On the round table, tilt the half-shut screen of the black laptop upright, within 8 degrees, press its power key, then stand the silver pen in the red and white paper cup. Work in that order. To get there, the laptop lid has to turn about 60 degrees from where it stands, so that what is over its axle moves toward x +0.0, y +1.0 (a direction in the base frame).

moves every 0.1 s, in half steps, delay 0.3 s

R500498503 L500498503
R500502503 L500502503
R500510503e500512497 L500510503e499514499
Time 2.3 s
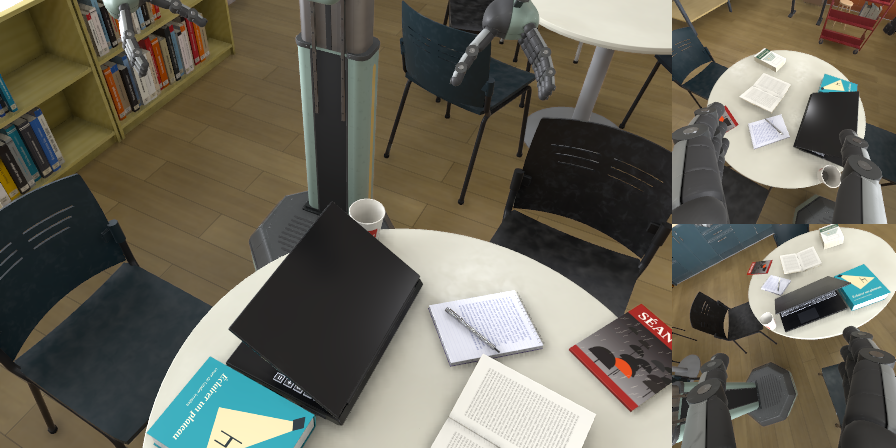C546 R422628499565567463436522427126t500425645i523574647m500574647r477574647e350558597 L569629461483562423402497519126t500576645i523426647m500426647r477426647e537531503

R500524503e500526497 L500522503e497526500
R501534501e500536497 L501534501e497538500
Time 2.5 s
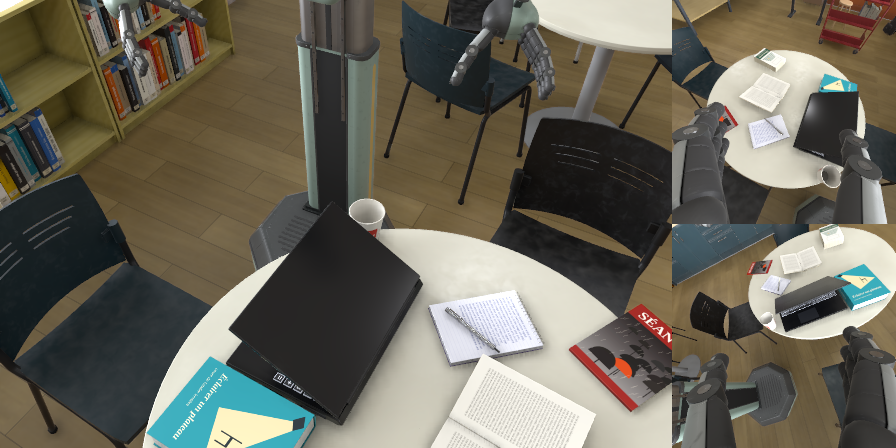C546 R422628499565567463436522427126t500425645i523574647m500574647r477574647e350558597 L569629461483562423402497519126t500576645i523426647m500426647r477426647e537531503

R501542501e500542497 L501542501e501544496
R500548503e500544494 L500550503e506548494
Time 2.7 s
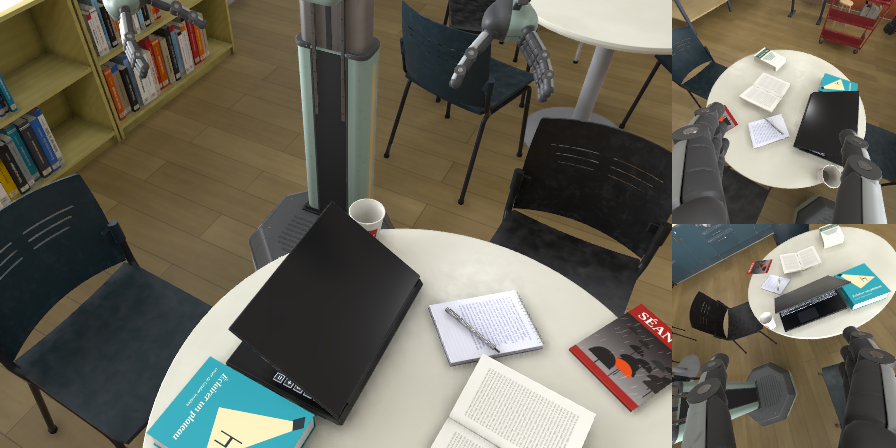C546 R422630499565567463436522427126t500425645i523574647m500574647r477574647e350558597 L569631461483562423402497519126t500576645i523426647m500426647r477426647e537532502

R500548503e498544496 L500548503e504546496
R500542503e500542497 L500542503e500544497
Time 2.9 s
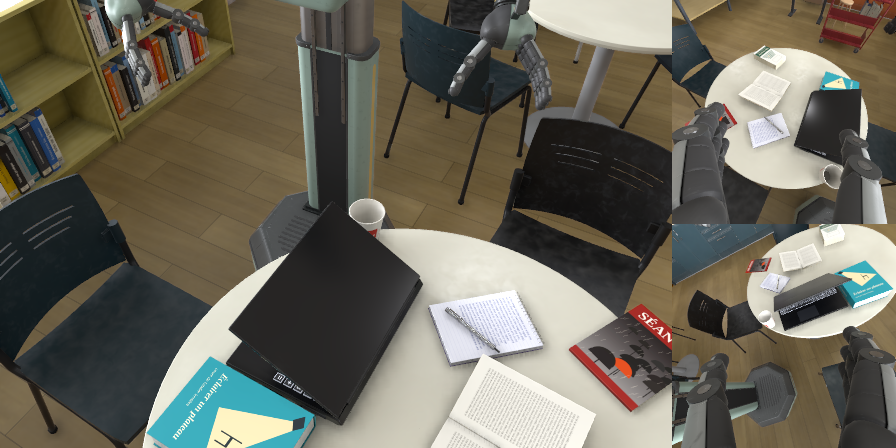C546 R422634499565567463436522427126t500425645i523574647m500574647r477574647e350562597 L569635461483562423402497519126t500576645i523426647m500426647r477426647e537536503

R500536503e501540499 L500536503e494540500
R500536503e501540499 L500534503e494540500
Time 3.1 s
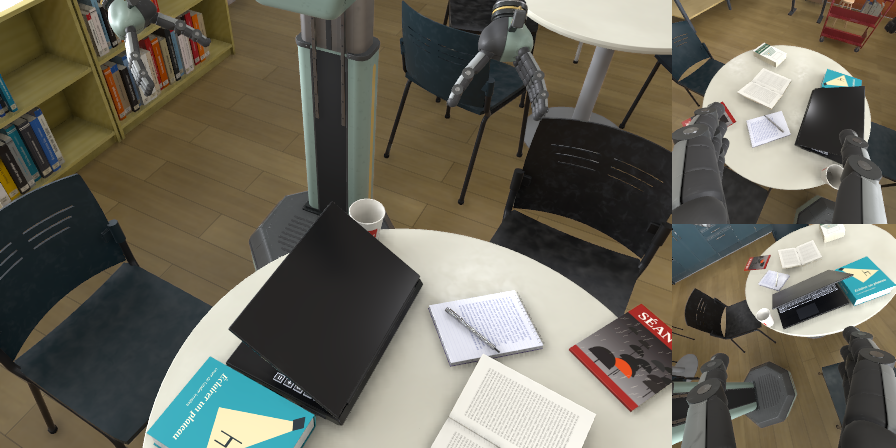C546 R421640499565567464436522427126t500425645i523574647m500574647r477574647e350567596 L569641461483562423402497519126t500576645i523426647m500426647r477426647e538541502

R500540503e500542497 L500538503e496542499
R500540503e500542497 L500540503e497544497
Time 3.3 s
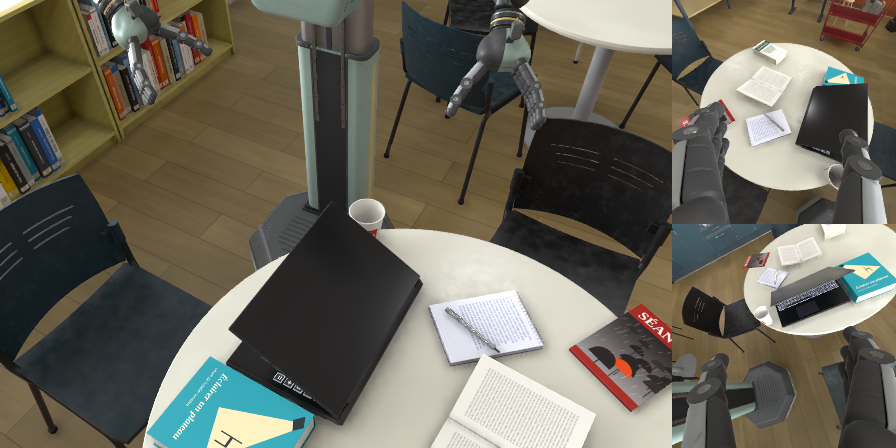C546 R422645499565567464436522427126t500425645i523574647m500574647r477574647e349572596 L569646461483562423402497519126t500576645i523426647m500426647r477426647e539545502

R501540501e500542497 L500542503e497544497
R501538501e500542497 L500540503e499542499
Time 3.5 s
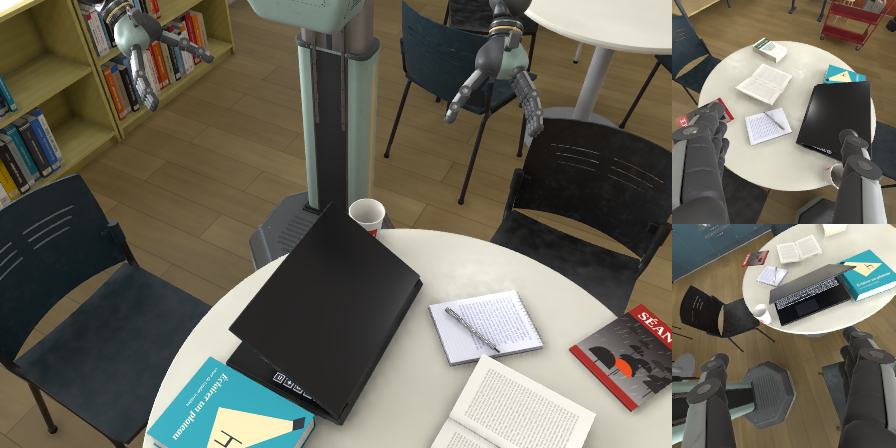C546 R421649499565567463436522427126t500425645i523574647m500574647r477574647e350576596 L569650461483562423402497519126t500576645i523426647m500426647r477426647e538550502

R500538503e500540497 L500538503e497540500
R500536503e501538499 L500536503e496540499
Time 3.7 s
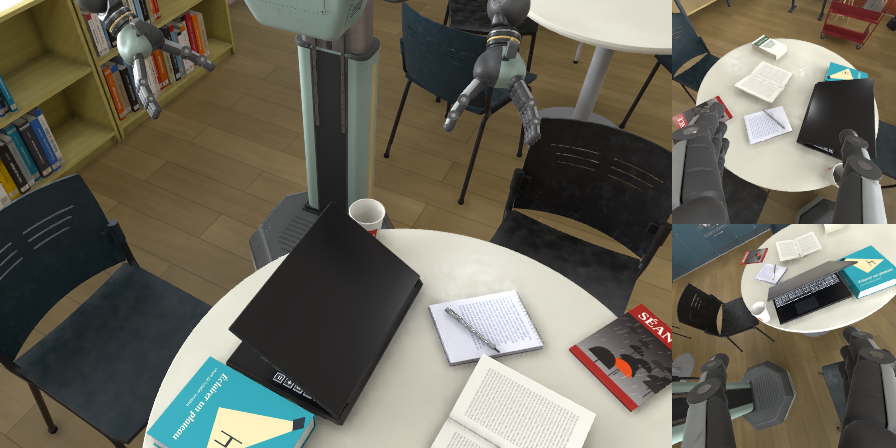C546 R421654499565567463436522427126t500425645i523574647m500574647r477574647e349581596 L569655461483562423402497519126t500576645i523426647m500426647r477426647e538554502

R500536503e501540499 L500536503e496540499
R500536503e501540499 L500536503e494540500
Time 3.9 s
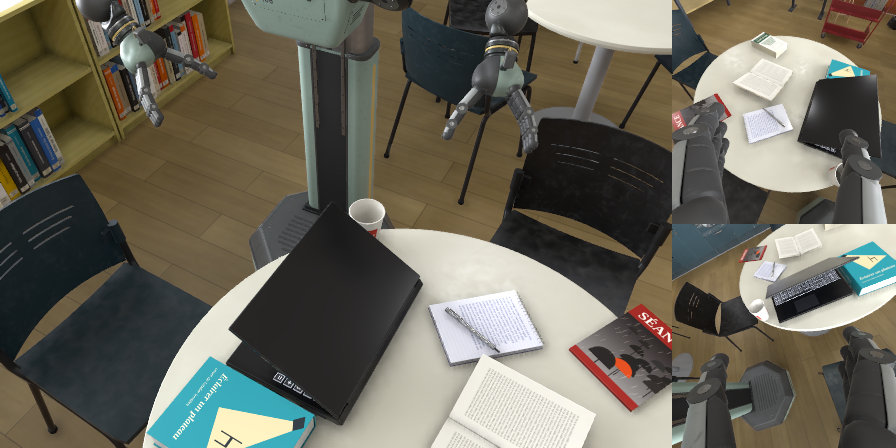C546 R422658499565567463436522427126t500425645i523574647m500574647r477574647e349585596 L569659461483562423402497519126t500576645i523426647m500426647r477426647e538559502

R500538503e501540499 L500536503e496542499
R500536503e501540499 L500536503e494540500
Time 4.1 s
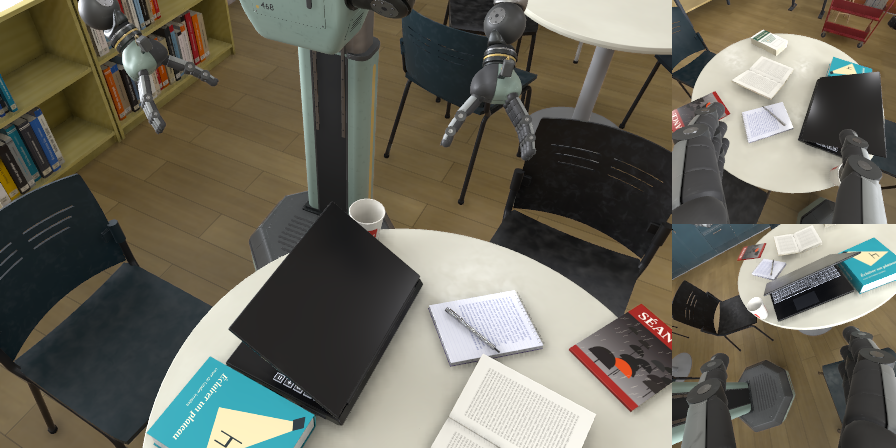C546 R422662499565567463436522427126t500425645i523574647m500574647r477574647e349590596 L569663461483562423402497519126t500576645i523426647m500426647r477426647e538563502

R500528503e501538501 L500528503e489536506
R500516503e501524501 L500514503e489524503
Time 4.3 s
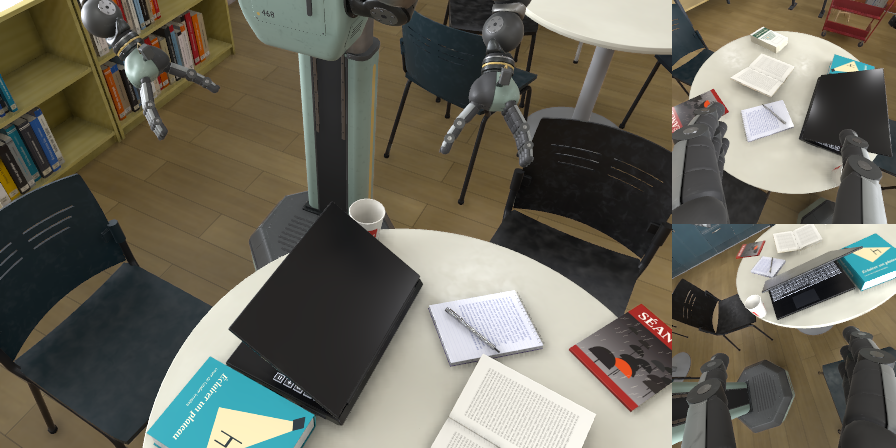C546 R422667499565567463436522427126t500425645i523574647m500574647r477574647e349594596 L569668461483562423402497519126t500576645i523426647m500426647r477426647e538567502

R500504503 Le494510500
hold
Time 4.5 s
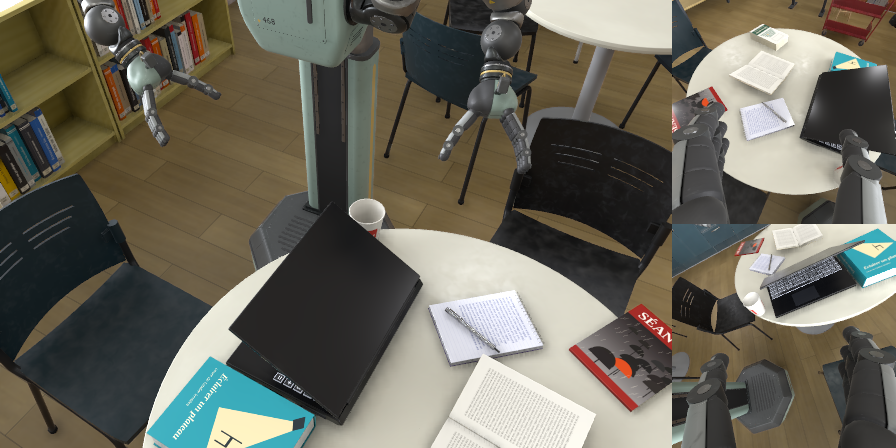C546 R422671499565567464436522427126t500425645i523574647m500574647r477574647e350598597 L569672461483562423402497519126t500576645i523426647m500426647r477426647e538572502

hold
hold
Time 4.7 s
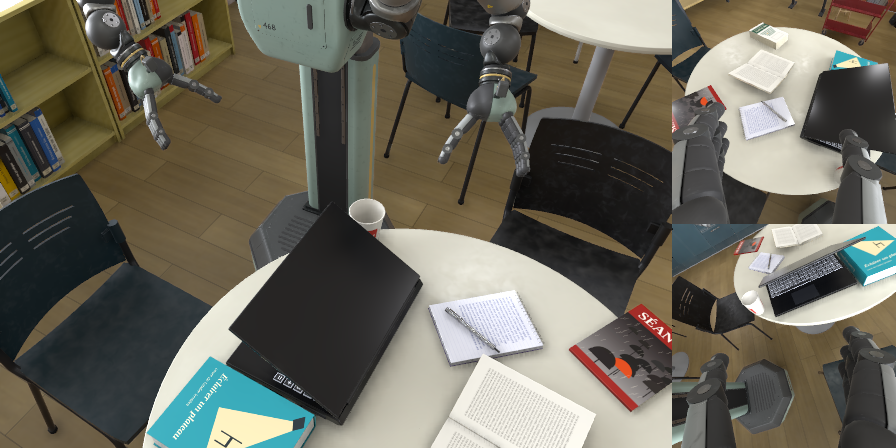C546 R422672499565567463436522427126t500425645i523574647m500574647r477574647e350601597 L569673461483562423402497519126t500576645i523426647m500426647r477426647e537574503

R510512493506506497500t500502500i500498500m500498500r500498500e497514483 L491494480507504498500t500497500i500503500m500503500r500503500e463494507
R519526485510512496500t500506500i500494500m500494500r500494500e495526468 L479486458515508493500t500494500i500506500m500506500r500506500e428486517
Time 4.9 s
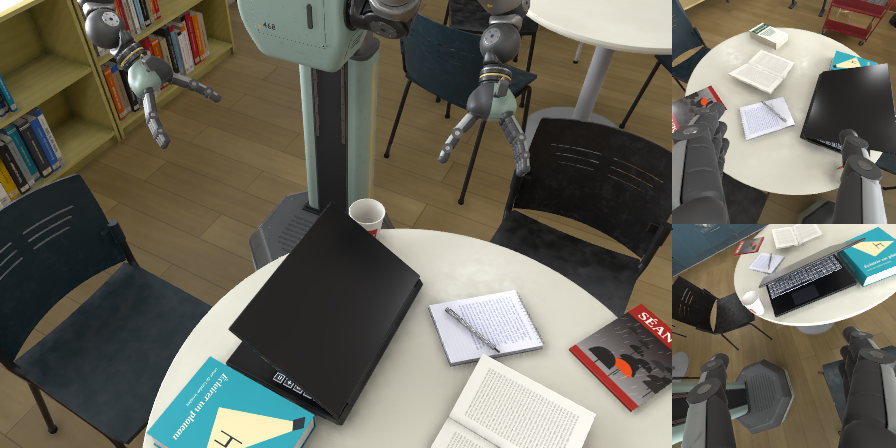C546 R422672499565567463436522427126t500425645i523574647m500574647r477574647e350601597 L569673461483562423402497519126t500576645i523426647m500426647r477426647e537574503

R524536478514516494500t500509500i500491500m500491500r500491500 L463480437524512490500t500491500i500509500m500509500r500509500e404482528
R526538475517518491500t500510500i500490500m500490500r500490500 L453476425528514488500t500490500i500510500m500510500r500510500e396498517
